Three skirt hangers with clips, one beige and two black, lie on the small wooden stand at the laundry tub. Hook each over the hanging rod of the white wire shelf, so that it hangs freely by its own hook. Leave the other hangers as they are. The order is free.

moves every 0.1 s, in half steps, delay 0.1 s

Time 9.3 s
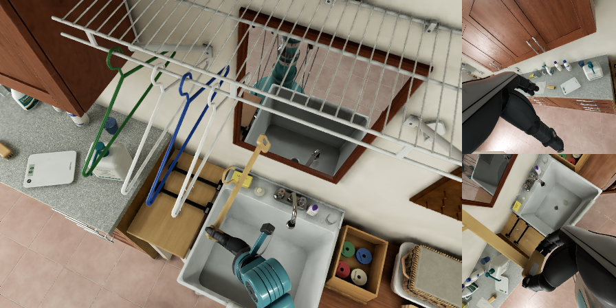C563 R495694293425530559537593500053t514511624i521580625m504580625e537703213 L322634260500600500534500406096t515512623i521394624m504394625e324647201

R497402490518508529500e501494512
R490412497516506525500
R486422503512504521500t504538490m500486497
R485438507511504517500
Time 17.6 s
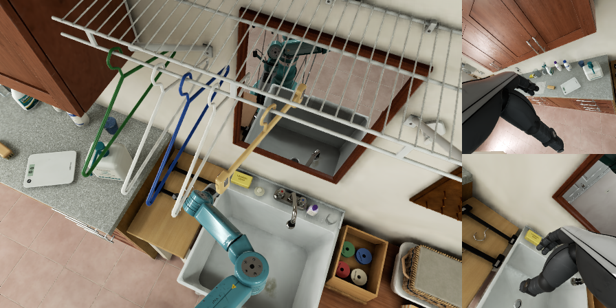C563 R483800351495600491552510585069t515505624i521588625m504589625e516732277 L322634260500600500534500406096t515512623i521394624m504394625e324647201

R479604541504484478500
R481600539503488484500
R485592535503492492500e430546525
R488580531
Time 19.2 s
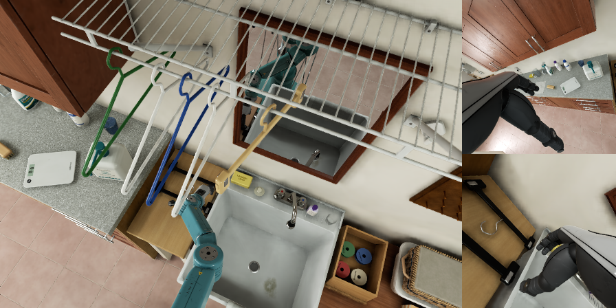C563 R477841365513599494541500591069t515505624i521588625m504589625e487759285 L322638260500600500534500406096t515512623i521394624m504394625e323650201

R500552500e491570487 L498552500e484546495
R500544500e497562490 L498546498e494542498
R500540502e499560492 L500542498e500542500
R500542500e499564490 L502540500e502542502
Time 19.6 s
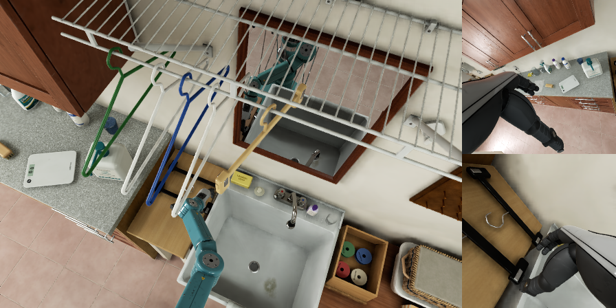C563 R477851365513599494541500591069t515505624i521588625m504589625e486774283 L322649260500600500534500406096t515512623i521394624m504394625e320660200

R500534500e501564486 L500534500e510540507
R500518500e501552486 L500520498e515526509
R500504500e499528490 L502506496
hold
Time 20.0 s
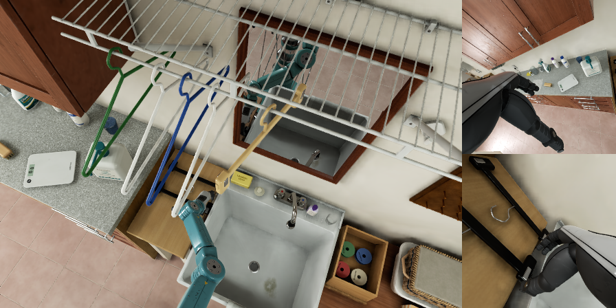C563 R477858365513599494541500591069t515505624i521588625m504589625e486786280 L322655260501600500534500406096t515512623i521394624m504394625e322668201

hold
hold
hold
R504520500
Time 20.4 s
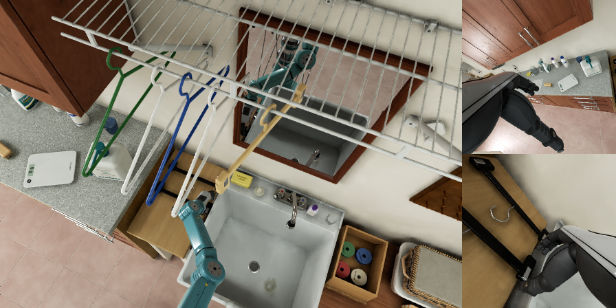C563 R477858365513599494541500591069t515505624i521588625m504589625e486787280 L322655259500600500534500406096t515512623i521394624m504394625e322668201

R508536499500498500500
R508542499
R506534498
R502520498
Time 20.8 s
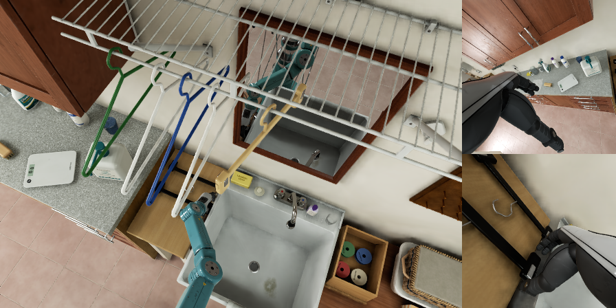C563 R478864365513599494540500592069t515505624i521588625m504589625e483788280 L322655260500600500534500406096t515512623i521394624m504394625e322668201

hold
hold
Rt500503500i501497500m500497500
Rt500505500i501495500m500495500
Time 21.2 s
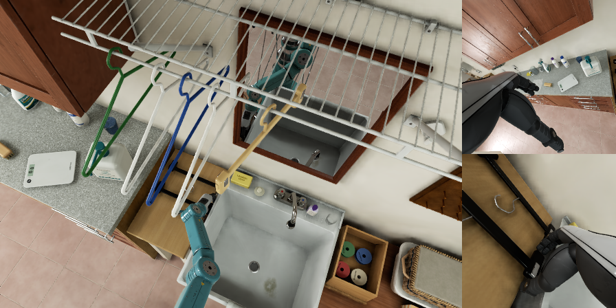C563 R479866365513599495540500592069t515505624i521589625m504589625e482788280 L322655259500600500534500406096t515512623i521394624m504394625e322668201

R500502500t500505500
Rt500505500i500494500m500495500
Rt500505500i500494500m500495500
Ri500494500m500495500
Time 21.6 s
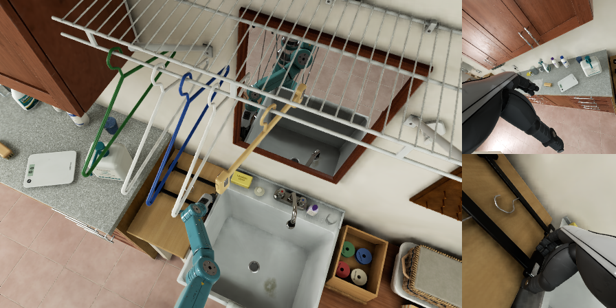C563 R479866365513599495540499592059t515510624i521585625m504583625e482788280 L322655260500600500534500406096t515512623i521394624m504394625e322668201

Rt500499500i500495500m501500500
Ri500495500
Rt500501500i500499500m500499500
Rt501515499i500492500m500494499
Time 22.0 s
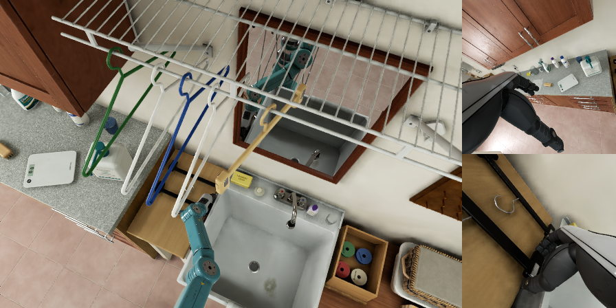C563 R479866365513599495540499592059t515509624i521582625m504583625e482788280 L322655260500600500534500406096t515512623i521394624m504394625e322668201

Rt502530495i500483498m500490498
Rt503538491i499475496m500487497
Rt502536491m500486497
Rt502537491i499473495m500484497
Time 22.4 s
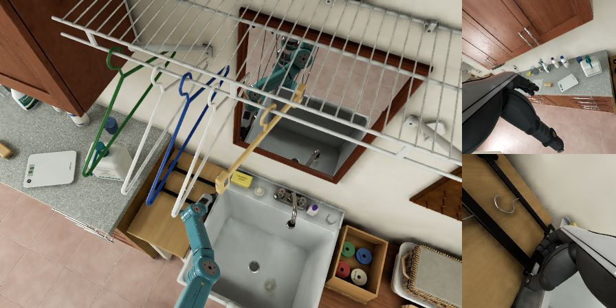C563 R479866365513599495540499592054t516513624i521582625m504582625e482788280 L322655260500600500534500406096t515512623i521394624m504394625e322668201

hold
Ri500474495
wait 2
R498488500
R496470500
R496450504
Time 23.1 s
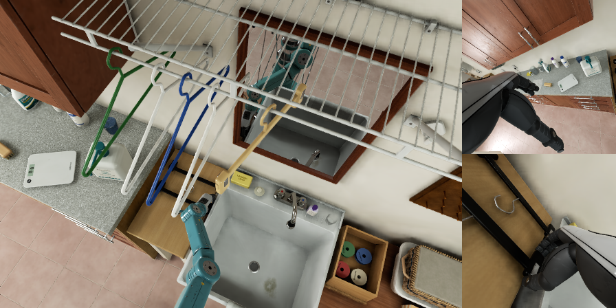C563 R479865365513599495540500592053t516512625i521581625m504581625e482788280 L322655260500600500534500406096t515512623i521394624m504394625e322668201

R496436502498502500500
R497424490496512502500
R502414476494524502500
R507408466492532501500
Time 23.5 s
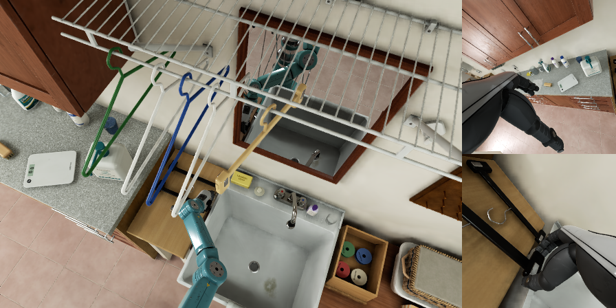C563 R478852364512599493543501590053t516512625i521581625m504581625e488786279 L322655260500600500534500406096t515512623i521394624m504394625e322668201

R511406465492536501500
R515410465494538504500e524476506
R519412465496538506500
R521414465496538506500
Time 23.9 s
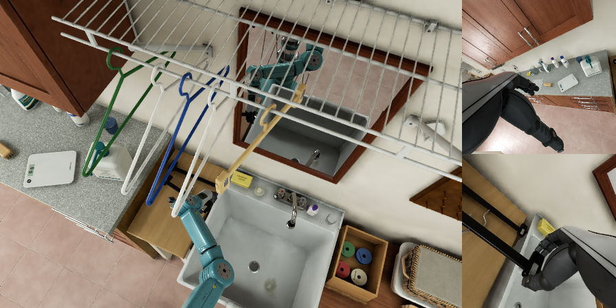C563 R479833357508599486564505577053t516512625i521581625m504581625e494783279 L322655260500600500534500406096t515512623i521394624m504394625e322668201

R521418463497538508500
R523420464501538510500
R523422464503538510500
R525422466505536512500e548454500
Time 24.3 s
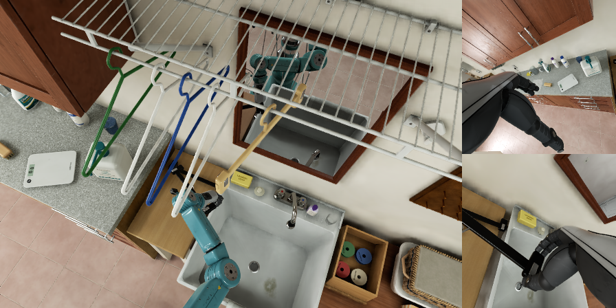C563 R483816349498599485581510558053t516512625i521581625m504581625e499779279 L322655260500600500534500406096t515512623i521394624m504394625e322668201

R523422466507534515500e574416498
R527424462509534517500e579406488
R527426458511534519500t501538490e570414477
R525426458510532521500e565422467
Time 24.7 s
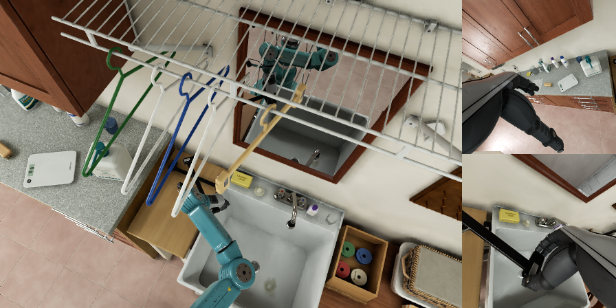C563 R488800342486599492592516537053t516512625i521581625m504581625e511766278 L322655260500600500534500406096t515512623i521394624m504394625e322668201

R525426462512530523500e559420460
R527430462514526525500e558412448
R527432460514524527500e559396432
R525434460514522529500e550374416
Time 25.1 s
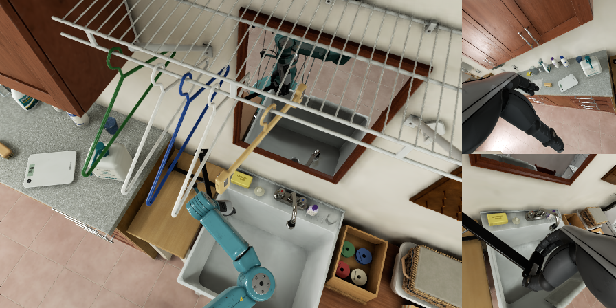C563 R492785334471595506594528519053t514512625i521581625m504581626e525749269 L322655260500600500534500406096t515512623i521394624m504394625e322668201

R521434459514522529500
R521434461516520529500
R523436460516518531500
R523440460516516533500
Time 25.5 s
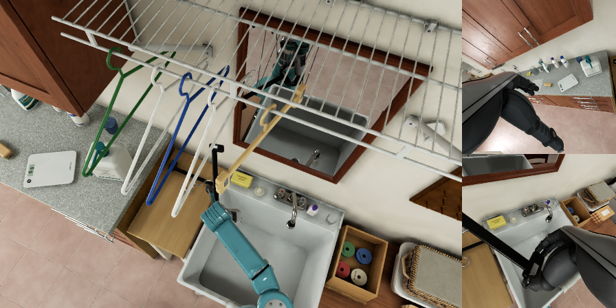C563 R496771326454586521589545509053t514512625i521581625m504581626e533722251 L322655260500600500534500406096t515512623i521394624m504394625e322668201

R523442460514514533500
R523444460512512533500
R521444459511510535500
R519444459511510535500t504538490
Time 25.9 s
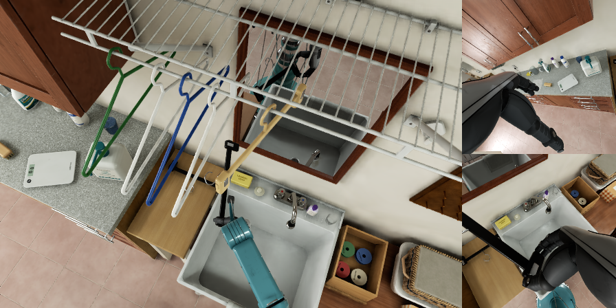C563 R501758318439571535577564506053t514512625i521581625m504581626e533712230 L322655260500600500534500406096t515512623i521394624m504394625e322668201

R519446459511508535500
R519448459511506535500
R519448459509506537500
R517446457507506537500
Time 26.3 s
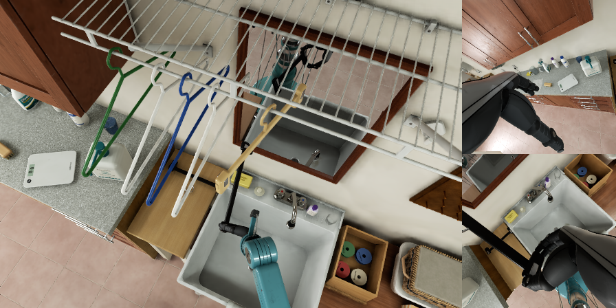C563 R504747311427552544561579507053t515512625i521581625m504581626e533714215 L322655260500600500534500406096t515512623i521394624m504394625e322668201

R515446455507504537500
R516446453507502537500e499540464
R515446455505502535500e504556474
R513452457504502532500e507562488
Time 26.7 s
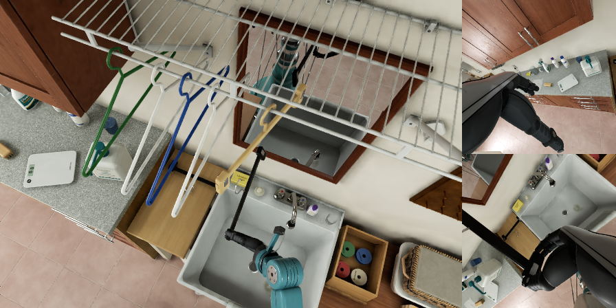C563 R507733301417525550535593511053t515512625i521581625m504581626e532721205 L322655260500600500534500406096t515512623i521394624m504394625e322668201

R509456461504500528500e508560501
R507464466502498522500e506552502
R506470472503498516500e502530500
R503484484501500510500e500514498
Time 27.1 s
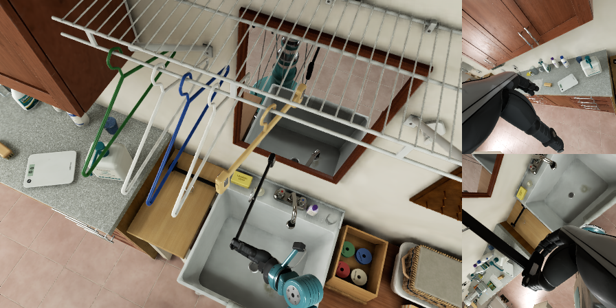C563 R509723292414506551515598513053t515512625i521581625m504581626e534733203 L322655260500600500534500406096t515512623i521394624m504394625e322668201

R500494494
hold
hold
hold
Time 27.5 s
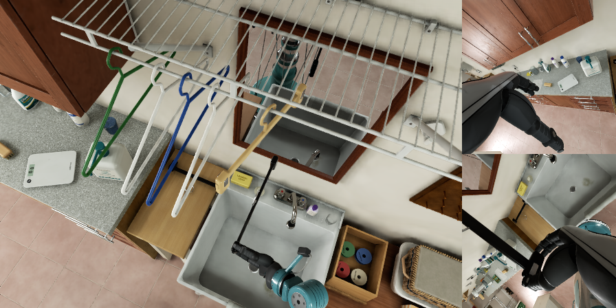C563 R510721290414502551510598514053t515512625i521581625m504581626e534735203 L322655260500600500534500406096t515512623i521394624m504394625e322668201

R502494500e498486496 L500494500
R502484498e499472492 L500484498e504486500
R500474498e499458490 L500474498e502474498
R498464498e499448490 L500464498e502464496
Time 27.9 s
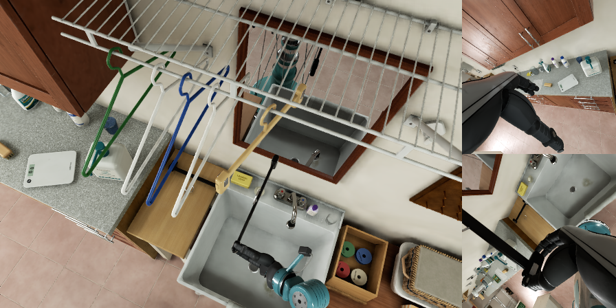C563 R510719290414502551511598514053t515512625i521581625m504581626e533732202 L322653259500600500534500406096t515512623i521394624m504394625e323667201

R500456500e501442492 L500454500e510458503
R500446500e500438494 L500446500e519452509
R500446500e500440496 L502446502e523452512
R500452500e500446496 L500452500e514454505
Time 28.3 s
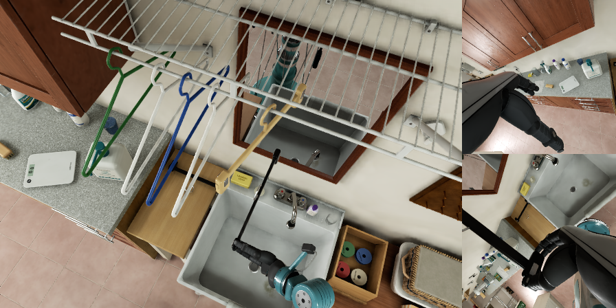C563 R510709290414502551511598514053t515512625i521581625m504581626e533721200 L322643259501600500534500406096t515512623i521394624m504394625e325658202

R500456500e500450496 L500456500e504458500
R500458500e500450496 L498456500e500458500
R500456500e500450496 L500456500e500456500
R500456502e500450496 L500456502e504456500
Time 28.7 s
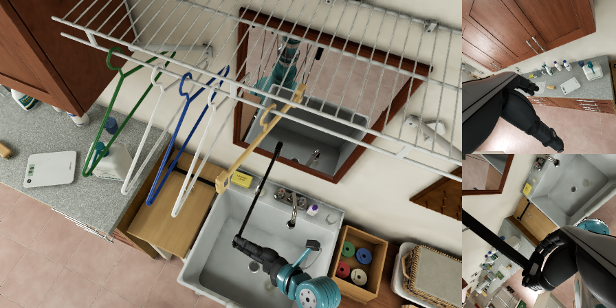C563 R510699290414502551511598514053t515512625i521581625m504581626e533709200 L322633259500600500534500406096t515512623i521394624m504394625e327649203

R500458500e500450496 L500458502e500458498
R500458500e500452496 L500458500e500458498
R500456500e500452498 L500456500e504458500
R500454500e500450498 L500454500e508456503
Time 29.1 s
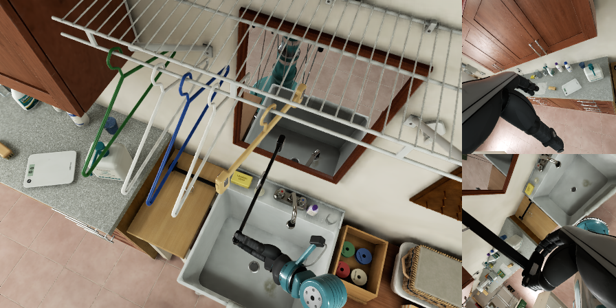C563 R510690290414502551511598514053t515512625i521581625m504581626e534699199 L322624259500600500534500406096t515512623i521394624m504394625e327640203

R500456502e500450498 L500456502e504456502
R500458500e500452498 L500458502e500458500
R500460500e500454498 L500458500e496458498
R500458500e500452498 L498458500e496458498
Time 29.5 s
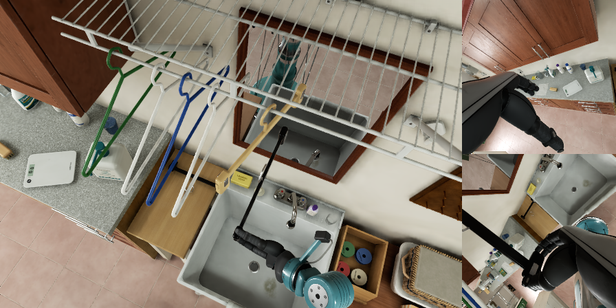C563 R510682290414502551511598514053t515512625i521581625m504581626e534689198 L322616260500600500534500406096t515512623i521394624m504394625e329630203

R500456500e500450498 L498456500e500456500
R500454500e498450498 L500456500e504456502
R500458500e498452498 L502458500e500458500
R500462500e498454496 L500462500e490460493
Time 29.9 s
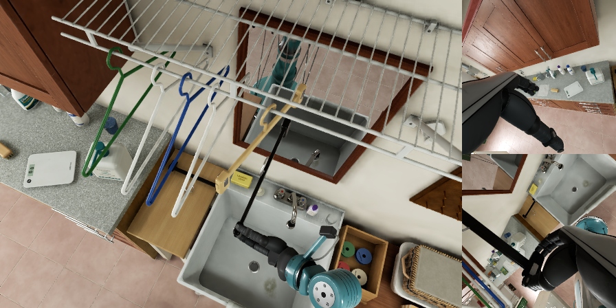C563 R510672290414502551511598514053t515512625i521581625m504581626e533678198 L322606260500600500534500406096t515512623i521394624m504394625e329621203

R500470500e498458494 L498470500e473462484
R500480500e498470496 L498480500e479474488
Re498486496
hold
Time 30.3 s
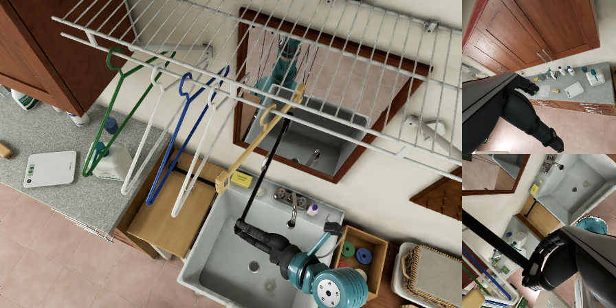C563 R510666290414502551511598514053t515512625i521581625m504581626e533670197 L322601259500600500534500406096t515512623i521394624m504394625e325614201

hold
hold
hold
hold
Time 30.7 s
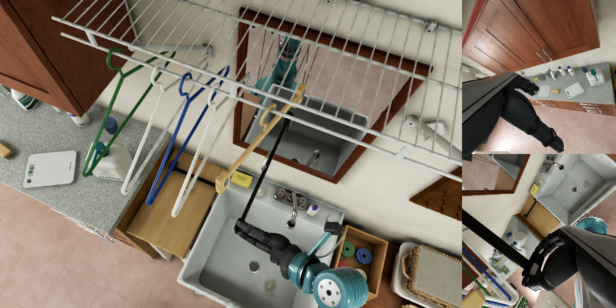C563 R510666290414502551511598514053t515512625i521581625m504581626e533670197 L322601260500600500534500406096t515512623i521394624m504394625e325614201

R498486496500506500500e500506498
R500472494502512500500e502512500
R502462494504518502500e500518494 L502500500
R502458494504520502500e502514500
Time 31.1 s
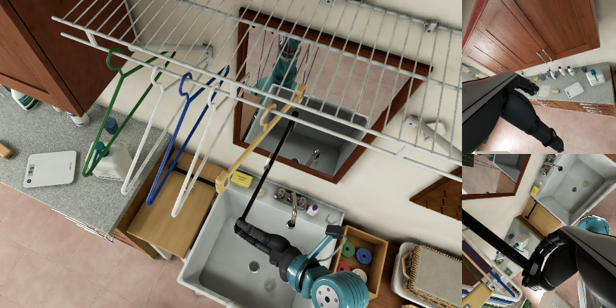C563 R510664290416502555511598514053t515512625i521581625m504581626e533671196 L322601260500600500534500406096t515512623i521394624m504394625e325614201

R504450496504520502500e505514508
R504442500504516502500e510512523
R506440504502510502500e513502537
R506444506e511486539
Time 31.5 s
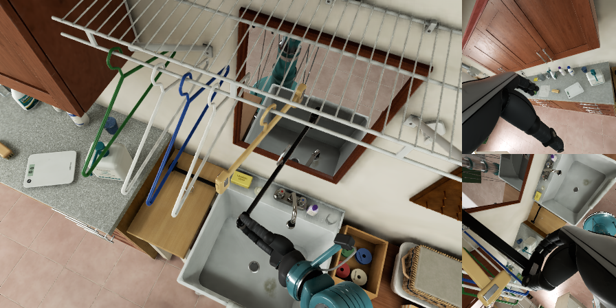C563 R511652290425499566512598515053t515512625i521581625m504581626e534674198 L322601259500600500534500406096t515512623i521394624m504394625e325614201

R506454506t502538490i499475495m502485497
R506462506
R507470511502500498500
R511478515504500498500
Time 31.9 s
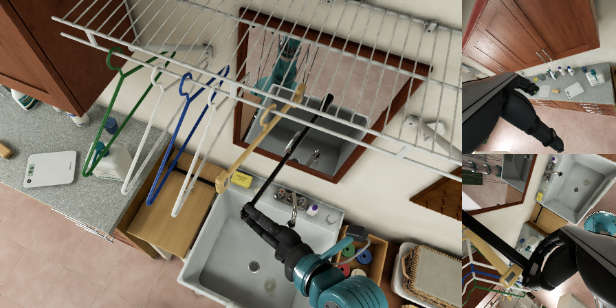C563 R513643291426499567511598514053t515512625i521581625m505581626e536670204 L322601260500600500534500406096t515512623i521394624m504394625e325614201

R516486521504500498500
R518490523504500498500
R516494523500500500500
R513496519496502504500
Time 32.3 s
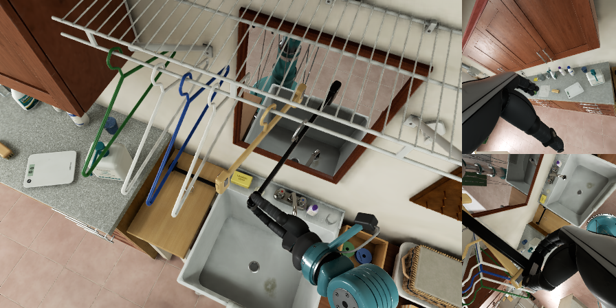C563 R516640295425498567513598517053t515512625i521581625m505581626e536667209 L322601260500600500534500406096t515512623i521394624m504394625e325614201

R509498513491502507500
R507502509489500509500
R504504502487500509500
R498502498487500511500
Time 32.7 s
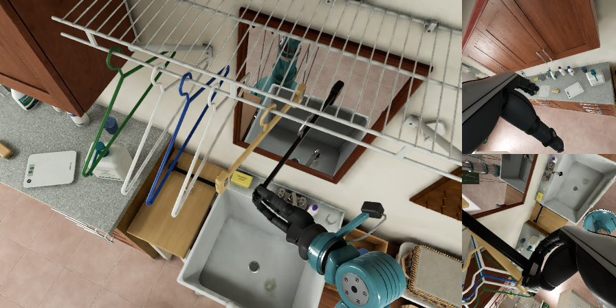C563 R518640298426499567508599510053t515512625i521581625m505581626e536665213 L322601260500600500534500406096t515512623i521394624m504394625e325614201

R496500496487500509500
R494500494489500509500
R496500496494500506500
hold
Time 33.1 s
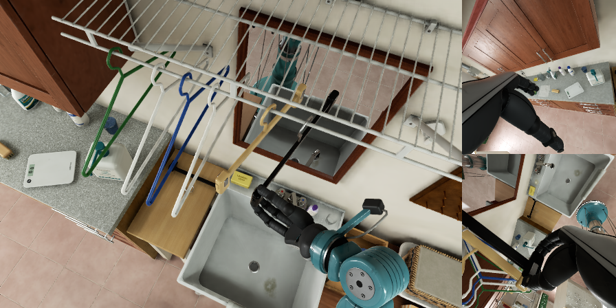C563 R517640297426500567501600502053t515512625i521581625m505581626e536663214 L322601260500600500534500406096t515512623i521394624m504394625e325614201

hold
hold
R500504502
R502506504t502529494i499481497m500489498
R502506504t500510499i499494499m500496499
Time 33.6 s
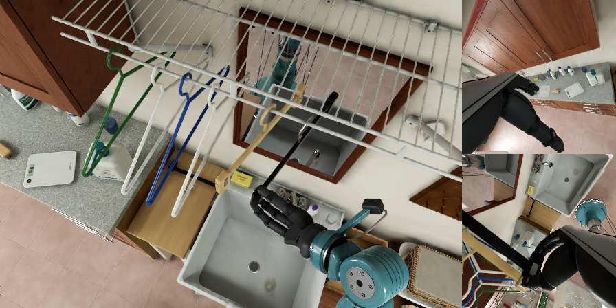C563 R517640297426500567501600501053t515512625i521581625m505581626e536663214 L322601260500600500534500406096t515512623i521394624m504394625e325614201

Rt500499500i500501500m500501500
Rt500499500
Rt500499500i500502500m500502500
Rt500499500i500502500m500502500
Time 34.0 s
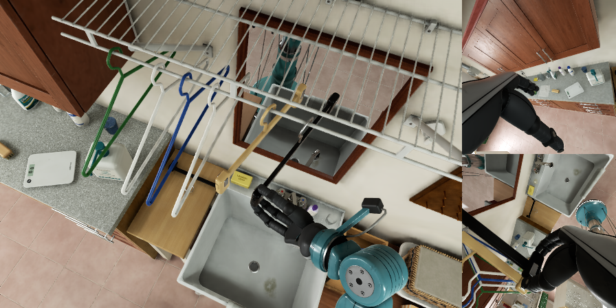C563 R517641298426500567501600501058t515509625i521582625m505583626e536664214 L322601260500600500534500406096t515512623i521394624m504394625e325614201

Rt500494500i500506500m500506500
Rt500493500i500508500m500507500
Rt500495500i500505500m499505500
Rt500499500i500501500m499501500
R502500498t500501500i500498500
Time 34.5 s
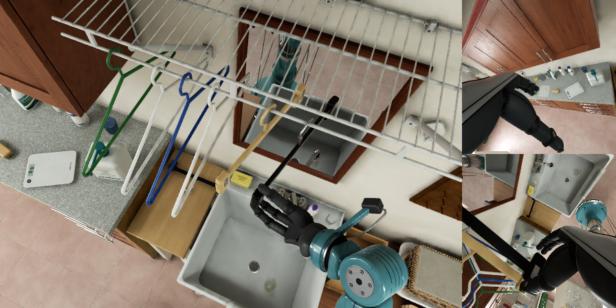C563 R517641298426500567501600501071t515504625i521590625m505589626e536664214 L322601260500600500534500406096t515512623i521394624m504394625e325614201

R511500489
R524500478t500501500i500499500
R535506466
R541520461
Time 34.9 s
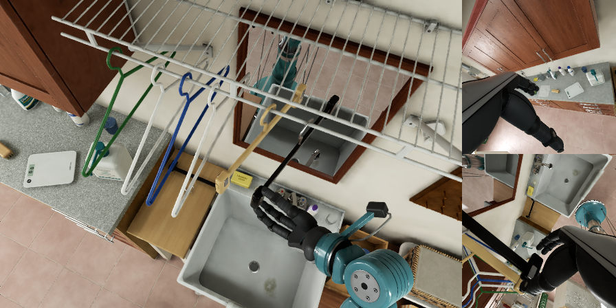C563 R520641296426500567501600501069t515504625i521588625m504589626e536664213 L322601260500600500534500406096t515512623i521394624m504394625e325614201

R538550475
R528578496502498496500
R512596523507492486500
R501598542514488477500
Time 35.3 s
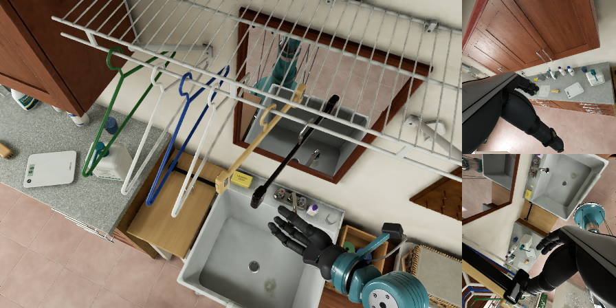C563 R527651290426500567502600502069t515505625i521588625m504589626e537671208 L322601259500600500534500406096t515512623i521394624m504394625e325614201

R492594554516484471500
R490586553516484469500
R488576553514484467500
R486568551513484465500
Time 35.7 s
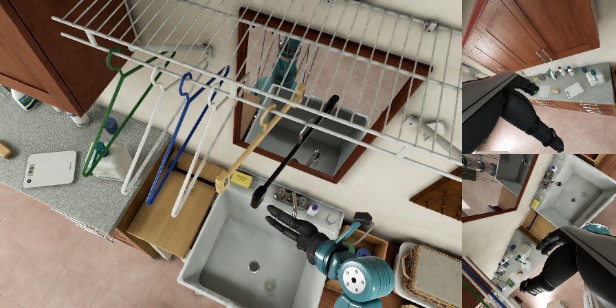C563 R526670300419507559519597514069t515505625i521588625m504589626e538679209 L322601260500600500534500406096t515512623i521394624m504394625e325614201

R484564551511486465500
R484560549511486467500
R482556547509484467500
R485552545507484464500
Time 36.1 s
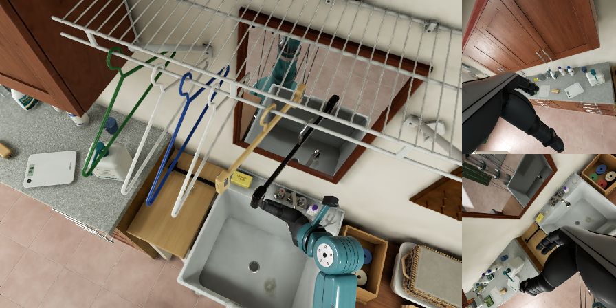C563 R523685310417522551539588526069t515505625i521588625m504589626e539681213 L322601260500600500534500406096t515512623i521394624m504394625e325614201

R485550545507484464500
R483548545505486464500
R481546545505484464500
R481544545503484464500
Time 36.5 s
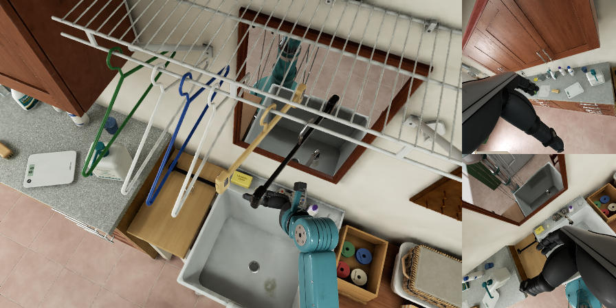C563 R519696320419541542557574536069t515505625i521588625m504589626e539680220 L322601260500600500534500406096t515512623i521394624m504394625e325614201

R481542543503484466500
R481542543501484466500
R481542543501482466500
R481540543499482466500
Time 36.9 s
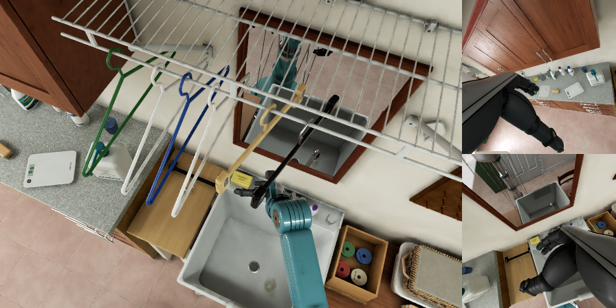C563 R516705327426558534567560544069t515505625i521588625m504589626e539678229 L322601260500600500534500406096t515512623i521394624m504394625e325614201

R481540541499482466500
R479540541499482466500
R479538541499480466500
R479538543497480466500
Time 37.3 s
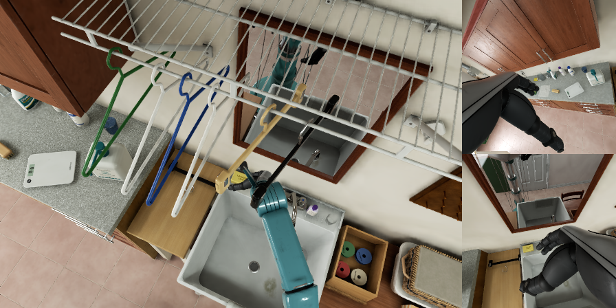C563 R512715337441577523574540554069t515505625i521588625m504589626e537678240 L322601260500600500534500406096t515512623i521394624m504394625e325614201

R479540543496480468500
R477540542496478468500
R477540542494478467500
R475538542494478467500
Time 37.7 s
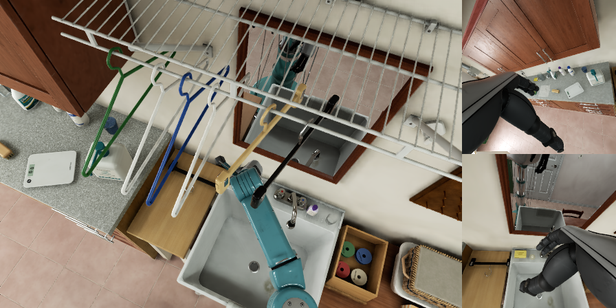C563 R508724345458590513572524565069t515505625i521588625m504589626e534681253 L322601260500600500534500406096t515512623i521394624m504394625e325614201

R475540542494478469500
R475542544494478469500
R472542546494476469500
R471542546494476469500e460512555
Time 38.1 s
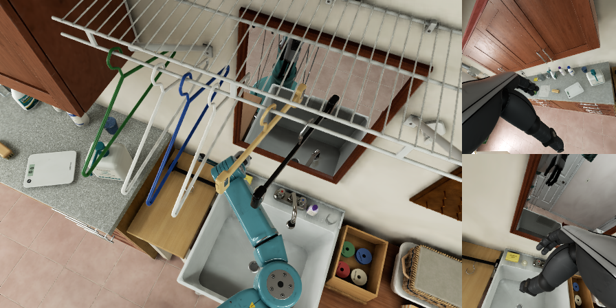C563 R504733354478597504565512575069t515505625i521588625m504589626e527685265 L322601260500600500534500406096t515512623i521394624m504394625e325614201

R470544548494474471500e454514555
R468544552494474471500e448520554
R466550552494474471500e442522556
R464550553494476473500
